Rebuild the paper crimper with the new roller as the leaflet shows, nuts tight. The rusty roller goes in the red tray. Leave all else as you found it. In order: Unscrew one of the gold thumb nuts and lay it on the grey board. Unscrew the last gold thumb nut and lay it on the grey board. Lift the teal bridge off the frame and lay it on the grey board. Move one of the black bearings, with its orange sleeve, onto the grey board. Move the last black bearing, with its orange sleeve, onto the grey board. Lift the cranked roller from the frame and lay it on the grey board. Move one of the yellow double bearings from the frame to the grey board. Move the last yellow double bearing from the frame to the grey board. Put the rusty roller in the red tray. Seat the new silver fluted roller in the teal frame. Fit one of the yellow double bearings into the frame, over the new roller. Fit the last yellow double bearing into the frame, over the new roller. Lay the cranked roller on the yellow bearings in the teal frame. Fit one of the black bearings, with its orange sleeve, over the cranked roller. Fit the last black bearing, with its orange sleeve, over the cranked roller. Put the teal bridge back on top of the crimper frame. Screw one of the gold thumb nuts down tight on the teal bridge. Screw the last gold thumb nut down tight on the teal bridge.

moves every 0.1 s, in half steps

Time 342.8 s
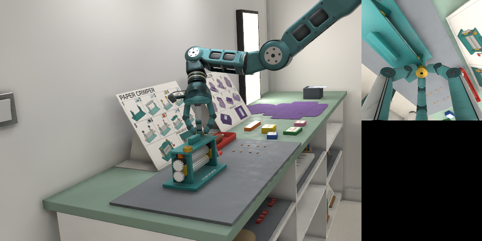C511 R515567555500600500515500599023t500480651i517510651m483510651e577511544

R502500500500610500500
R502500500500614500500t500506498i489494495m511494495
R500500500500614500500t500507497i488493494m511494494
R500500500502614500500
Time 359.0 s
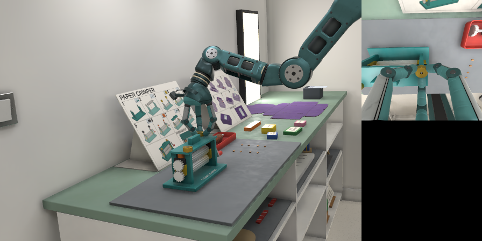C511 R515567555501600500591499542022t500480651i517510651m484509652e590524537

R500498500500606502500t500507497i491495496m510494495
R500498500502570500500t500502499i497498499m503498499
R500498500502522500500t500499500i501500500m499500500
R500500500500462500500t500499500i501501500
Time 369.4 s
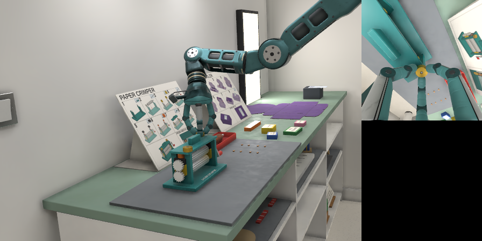C511 R515567555500600500502500600022t500480651i516509652m484509651e576508545

R500500498500504500500t500528483i465480471m533481473
R500500498500506500500
Ri467481473
Rt500526484
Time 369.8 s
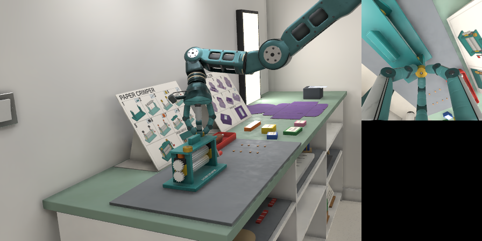C511 R515567555500600500505500600020t500481651i515509651m484509651e576509545

hold
hold
R502498498500526500500
R502498498500552500500
R502498498500564500500
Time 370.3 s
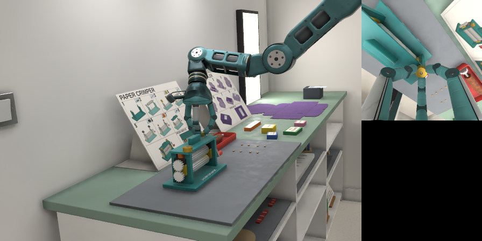C511 R515567555500600500527500596020t500481651i515509651m484509651e579512544

R502498498500566500500
R502498498500566500500
R500500498500498500500
hold
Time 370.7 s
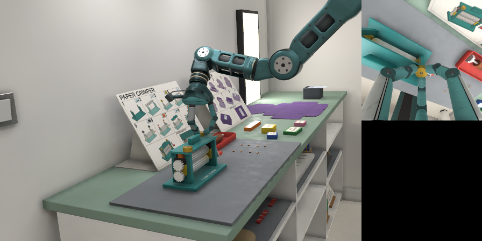C511 R515567555500600500543500590020t500481651i515509651m484509651e583517542

hold
hold
hold
R500498500500498500500t500524486i470483477m530483478
R500498500500496500500t500511495i485491492m515492492
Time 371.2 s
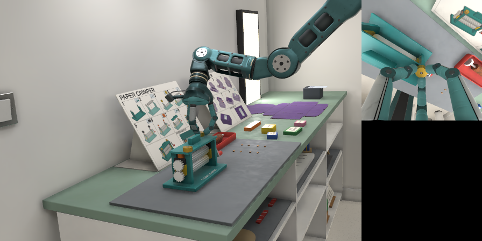C511 R515567555500600500542500591020t500480651i515509651m484509650e582515543

R500498498t500499500i499500500m500500501
R500498498500488500500i501500500m499500500
R500498498500454500500t500499500i501501500m499501500
R500500498500422500500t500499499i501500499m499501499
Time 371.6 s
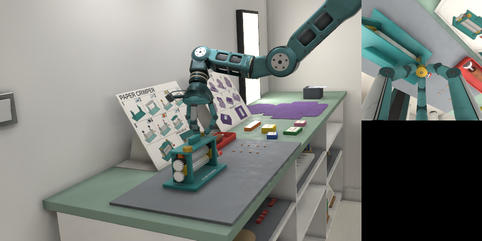C511 R515567555500600500530500596025t500478651i518510652m483510651e580513544

R500500498500436500500t500498499
Rm499501500
R500498500500496500500t500501500
hold
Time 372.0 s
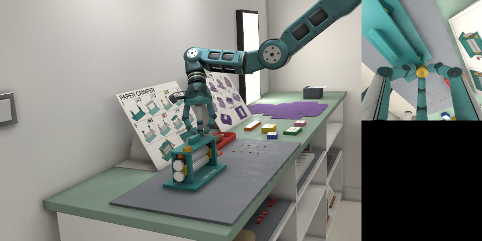C511 R515567555500600500502500600028t500477650i519511651m481511651e576508545

Rt500498502i502501501m500500501
Rt500502502m502499501
R500500502500502500500t500507502i502501501
R500500502500504500500t500504501m503498501
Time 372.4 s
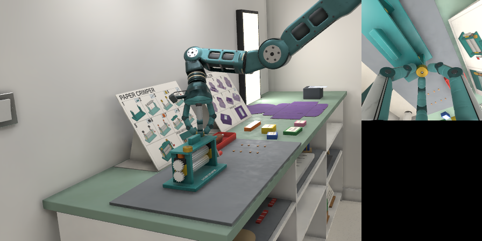C511 R515567555500600500502500600027t500479652i520512652m482510652e576508545

R500500500500506500500t500502500m499500500
Rt500511494i486492493m514492492
R500502502t500522487i472484483m528484481
Rt500530481i464479473m536479471
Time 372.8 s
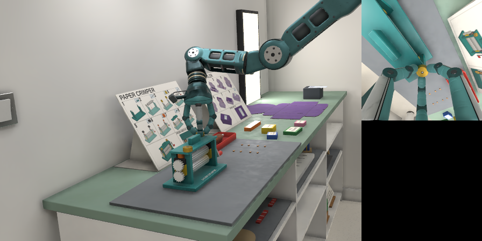C511 R515567555500600500505500600022t500482652i518510651m484509651e576509545

Rt500526484i469482478m531482476
R500498502500504500500t500528483i467481475m534480473
R500498502500526500500t500527483
R499498504500548500500
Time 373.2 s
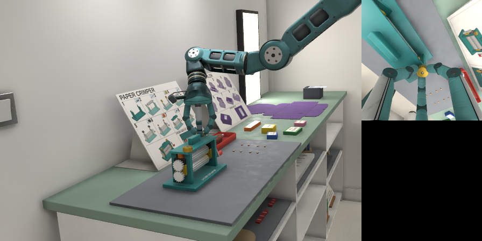C511 R515567555500600500511500599020t500483651i517510651m484509651e577510545

R499498504500562500500t500524486i470483479m531482477
R499498504500566500500t500527483i467481475m534480473
R501498504500568502500m534480473
R498498502502566502500m532481474
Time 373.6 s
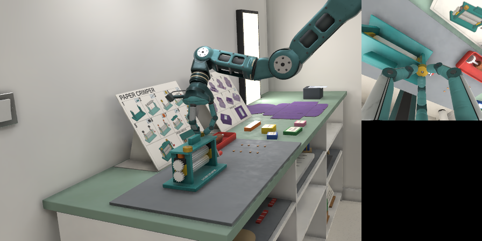C511 R516567555501600499552500586020t500482651i518510651m487508650e584517542

R495498503502552502500i466480474m530482476
R498502502500488500500
Ri463478472m528484477
R499502508
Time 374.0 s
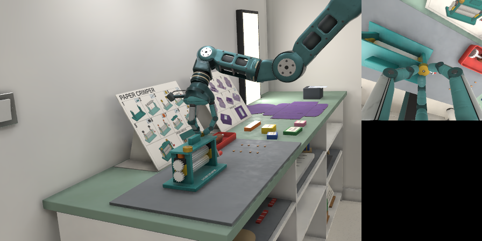C511 R516567554500600500557500582019t500484651i521512652m488507650e585518541

hold
hold
R500500502i463477472m528485479
Ri463477471m528485479
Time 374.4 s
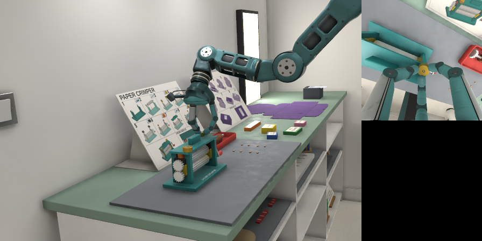C511 R516567554500600500556500583019t500484651i521512652m488507649e585519541

Rt501525484i463477471m527485479
Rt501525484i463477471m528485479
R500500500t501525484i463477471m528486479
Rt501525484i463477471m528486479
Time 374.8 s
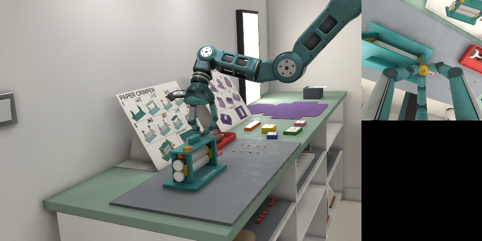C511 R516567554500600500557500582019t500484651i521512652m488507649e585519541

Rt501525484i463476470m528486479
Rt501525484i463476470m528486479
R500500500500500500500t501525484i463476470m528487479
Rt501525484i463476470m528487480
Rt501525484i463476470m528487480
Rt501525484i463476470m528487480
Rt501525485i463476470m527488481
R500500502t501513493i479486488m515493492
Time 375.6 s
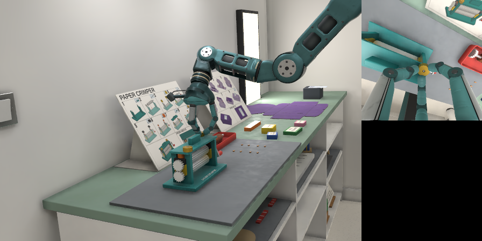C511 R516567554500600500557499582019t500484651i521512652m488507650e585519541

R499502506500498500500t500500499i499500500m501500500
R496502510t500499500i501500500m499500500
R492502513500496502500t500499500m499501500
R492502515498480502500t500499500i501501500
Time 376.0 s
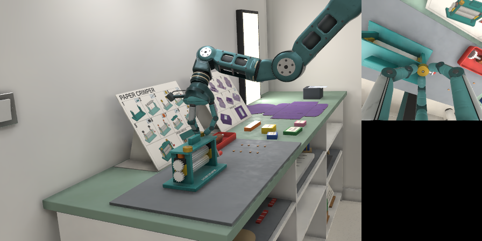C511 R516567554500600500555500583024t500481651i522513652m485508651e584518541

R492502513500454500500t500499499i502501500m499500499
R492502509500432500500t500499499m500500499
R495500505500424500500i500500499
R497500504500438500500t500501499i498499500m501500498
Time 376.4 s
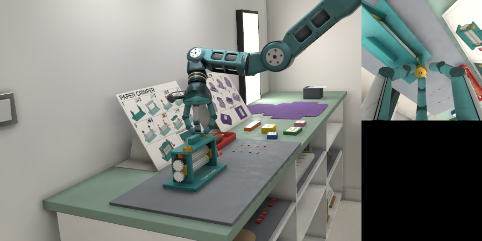C511 R515567556500600500511500599030t500477651i523513652m483510651e578510545

R500500500500468500500
R502500500500490500500m502499498
Rt500503499
Rm503498499
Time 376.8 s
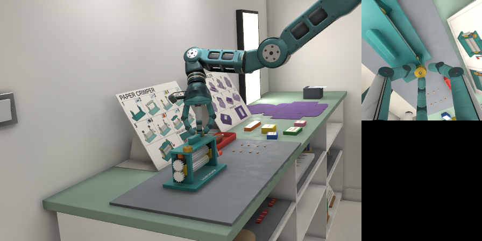C511 R515567556500600500503500600029t500477651i522512652m483510650e575508546

Rt500497501i496498500m495503502
R502498498500502500500i492495500m495503503
Rt500509497i487493494m509495496
R500500498500504500500t500523490i475486484m526485485
Rt500531483i468481473m535480474
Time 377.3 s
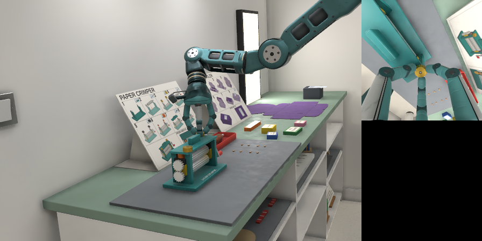C511 R515567556500600500504500600023t500478651i516509651m484510650e576508545

Rt500526486i471484478m528484480
R500498500500502500500t500526485i471483477m529484479
Rt500527484i470483476m530483477
hold
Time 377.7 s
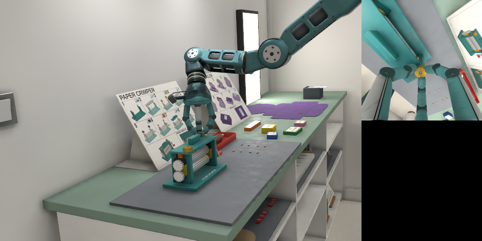C511 R515567556500600500506500600020t500479651i514508650m485509649e576508545

R502498500500514500500
R502498500500538500500
R502498498500558500500
R500498498502566500500
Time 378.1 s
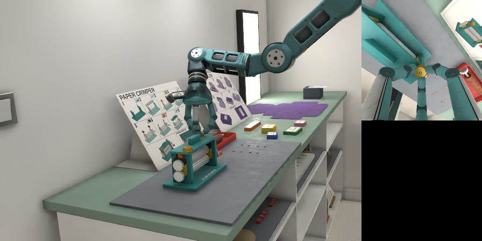C511 R515567556501600500528500596020t500478651i515508650m486508649e579512544

R498498498502558502500
R494498499502542502500m527485480
R492498501500528502500
R491500503500524500500i468481474m525486482
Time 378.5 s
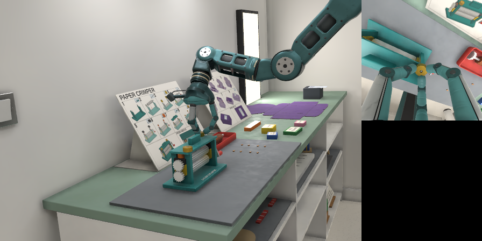C511 R516567555500600500555500584020t500479651i517510651m488507648e584518542

R498502502500500500500
hold
Rt500528483i467480473m525487482
Ri467480474m524487483
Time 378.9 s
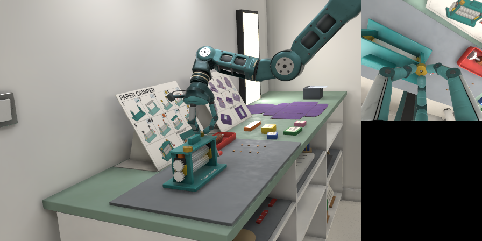C511 R516567555501600499553500585019t500479651i517510651m488507648e584518542

Ri468479473m524488483
Rt501526485i470481477m522489485
R496502501500502500500t500512495i485490492m511495495
Rt500499500i500500501m501500500
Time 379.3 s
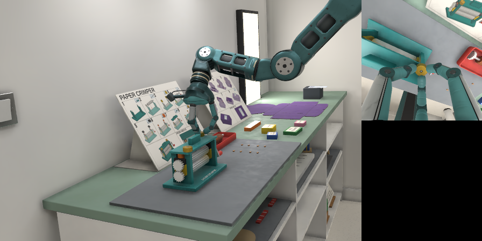C511 R516567555501600499553500585021t500478651i517510651m488507648e584517542

Rt500499500i501500500m499500500
Rt500498500i501501500m499500500
Rt500499499i501501499m499501499
R498502500t500498500i502501500m499501500
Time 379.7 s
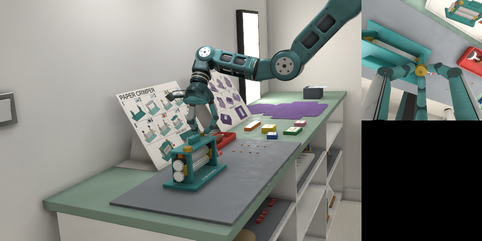C511 R516567556501600499554500584026t500475651i519511651m485509648e584517542

Rt500498501i501501501m493504504
R498502500t500497501i498499501m493504504
R494502499502502502500
R494500499i497498500
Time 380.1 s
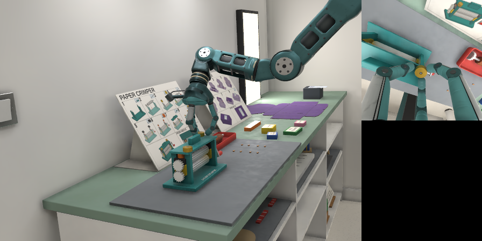C511 R515567556500600500555500584032t500472652i518510652m479512652e584517542

Ri496498500
R498500498500502500500i496498500
R500500498500504500500t500509497i490494495m511494495
Rt500522491i476486483m526485485
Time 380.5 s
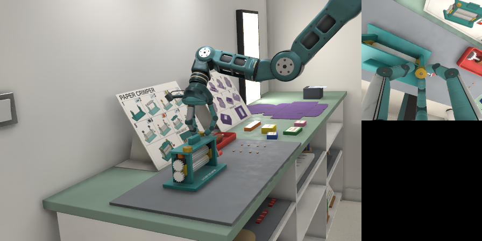C511 R515567556500600500556500583025t500476651i515509652m482511651e584518542

Rt500531483i465480469m536479472
Ri465480469m534480473
Ri466480470
Rt500524486i466481471
R500496498500512500500
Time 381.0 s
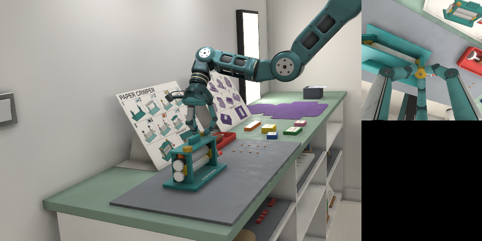C511 R515568556500600500557500582020t500481649i514508650m483510650e584518542

R500496498500528500500
R501496496500540500500
R501496496500544502500
R499498496500546502500
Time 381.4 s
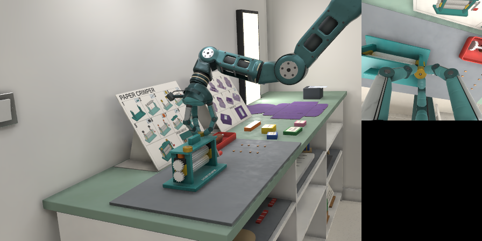C511 R515568556500600500574500567020t500480649i513508650m483510650e587521540

R500498498500496500500
hold
Rt500523486i466481471m535480472
hold
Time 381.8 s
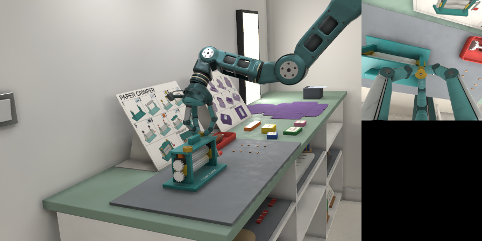C511 R515568556500600500572500570020t500481649i514508651m482510650e587520540

hold
Rt500520489i470484477m531483477
Rt500509496i486492492m515492493
Rt500499500i499500500m500500501
Rt500499500i501500500m499500500
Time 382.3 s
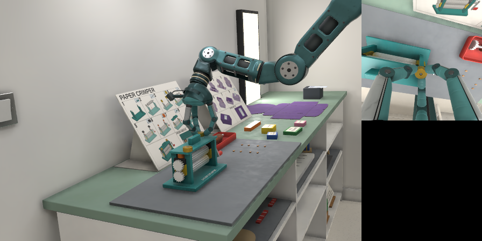C511 R515567556500600500572500569022t500480650i515508651m481511651e587520540

Rt500498500i501501500m499500500
Ri501501499m499501499
Rt500497499i502501499m498501499
Ri502501499m498501499
R500494500t500498500
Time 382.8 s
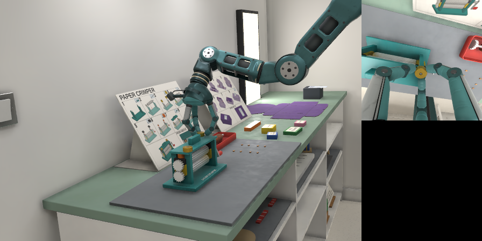C511 R515567556500600500573500569029t500476649i518510650m479512650e587521540

R500482500t500498502i505503501m498501501
R504470501t500498503i506504502m497502502
R508460499t500496502i507504502m496502502
R524460500502504502500t500490501i510506501m492505501
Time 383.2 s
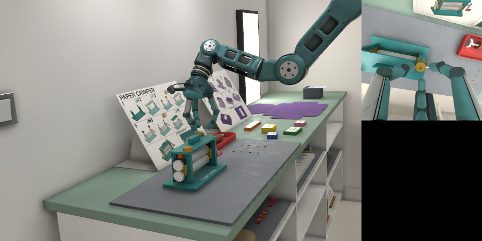C511 R516562556500600500573500569037t500474652i523513652m476514652e587520540

R543464499503510505500t500485501i513507501m488507501
R567472499503514507500t500486500i512507500m488507500
R583478499503516509500t500491500
R589486498503518509500t500496500
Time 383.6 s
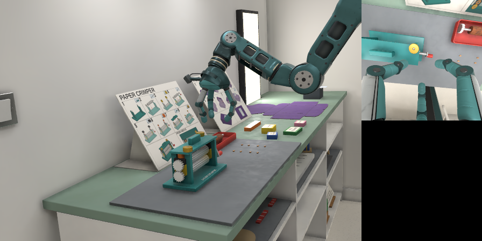C511 R530555556494600503579503561068t500457652i536521652m463521652e597528538

R587494498503518509500
R575500500503514507500
R563502500503512507500
R545502499503510505500
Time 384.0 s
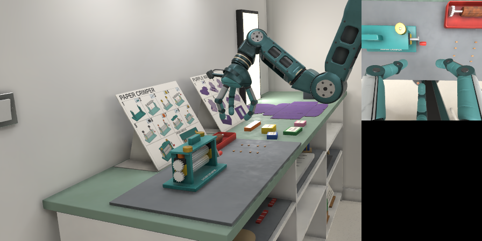C511 R545555556488599506585507553070t500457652i537521652m463522652e611535533

R531502499502508502500
R516502501
hold
hold
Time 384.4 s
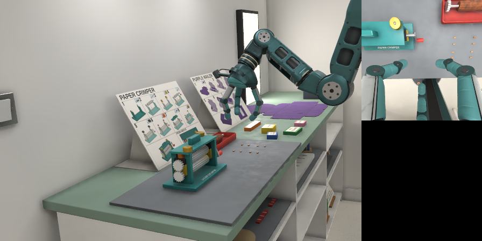C511 R548555556487599507586507551070t500457652i537521652m462522652e615537531

R500500500
hold
hold
hold
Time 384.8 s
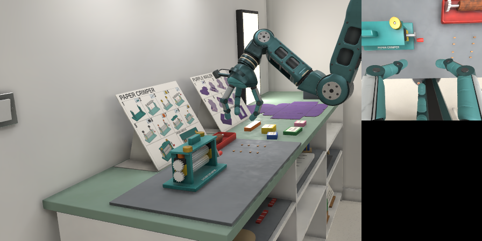C511 R548555556488599507586507551070t500457652i537521652m463522652e615537531

hold
hold
hold
hold
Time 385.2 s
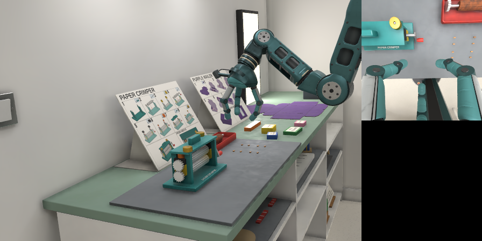C511 R548555556488599507586507551070t500457652i537521652m462522652e615536531

done
